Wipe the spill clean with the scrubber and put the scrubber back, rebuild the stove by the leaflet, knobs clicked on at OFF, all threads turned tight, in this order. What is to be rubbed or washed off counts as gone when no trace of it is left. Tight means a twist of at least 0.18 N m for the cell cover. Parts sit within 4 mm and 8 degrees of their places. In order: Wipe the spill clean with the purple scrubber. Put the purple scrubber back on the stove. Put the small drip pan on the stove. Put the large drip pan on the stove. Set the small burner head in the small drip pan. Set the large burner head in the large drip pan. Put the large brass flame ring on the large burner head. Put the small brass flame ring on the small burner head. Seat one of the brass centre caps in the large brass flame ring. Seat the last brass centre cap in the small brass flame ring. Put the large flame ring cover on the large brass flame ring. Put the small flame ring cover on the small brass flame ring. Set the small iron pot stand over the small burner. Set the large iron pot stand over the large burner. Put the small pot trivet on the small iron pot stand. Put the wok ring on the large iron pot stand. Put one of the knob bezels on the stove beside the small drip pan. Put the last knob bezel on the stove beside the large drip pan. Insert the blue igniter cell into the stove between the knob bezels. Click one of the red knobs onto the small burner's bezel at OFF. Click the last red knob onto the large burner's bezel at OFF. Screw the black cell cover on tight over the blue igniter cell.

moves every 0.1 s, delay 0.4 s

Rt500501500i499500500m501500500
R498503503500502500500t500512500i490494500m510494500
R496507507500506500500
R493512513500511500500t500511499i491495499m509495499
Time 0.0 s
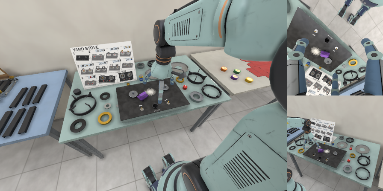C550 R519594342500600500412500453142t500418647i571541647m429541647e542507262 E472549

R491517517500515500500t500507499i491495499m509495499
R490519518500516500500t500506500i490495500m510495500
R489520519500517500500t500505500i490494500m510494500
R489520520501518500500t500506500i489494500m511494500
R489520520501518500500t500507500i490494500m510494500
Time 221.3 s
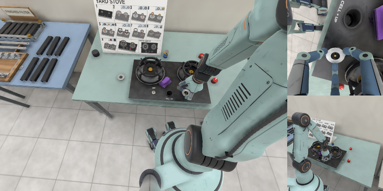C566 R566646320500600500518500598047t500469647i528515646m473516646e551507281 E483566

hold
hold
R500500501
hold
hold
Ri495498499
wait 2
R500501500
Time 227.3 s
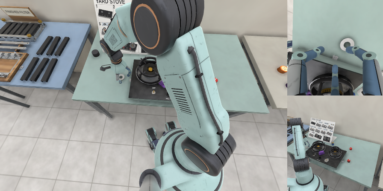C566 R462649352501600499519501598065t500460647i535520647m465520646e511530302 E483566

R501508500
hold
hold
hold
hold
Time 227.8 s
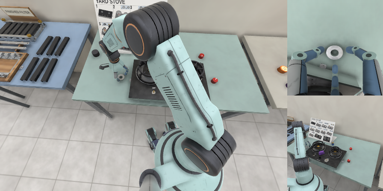C566 R457658359500600500519500598065t500460647i535520647m465520646e505542309 E483566

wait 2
R500501500
R501503500
R501505499
R500506499
R500506500
R500506501
R500506500
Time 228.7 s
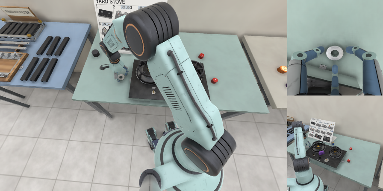C566 R457659359500600500519500598065t500460647i535520647m465520646e505542309 E483566

R500506500
R500505500
R500500500
hold
Ri500499500
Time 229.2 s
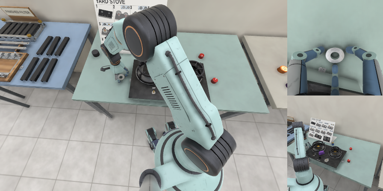C566 R457662359500600500519500598065t500460647i535520647m465520646e504544310 E483566

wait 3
R500502500
R500504499
Ri501500501
hold
hold
Rt500512500i490494500m510494500
hold
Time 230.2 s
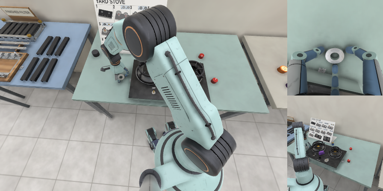C566 R457662359500600500519500598064t500460647i534520646m465520646e504544311 E483566

R501504500t500512500m510494500
Rt500506500i496497500m504498500
Rt500503499i497498499m503498499
Rt500506498i494496498m506497498
R501503500
R501501500i494497498
R500498500t500505498
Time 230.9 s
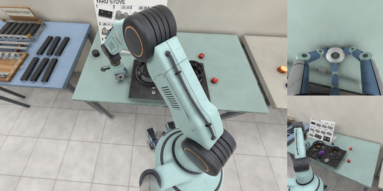C566 R457662359500600500519500598049t500468647i529517647m472516647e504544311 E483566

R500494500
R500485500
R500476500
R501466498
R504458495
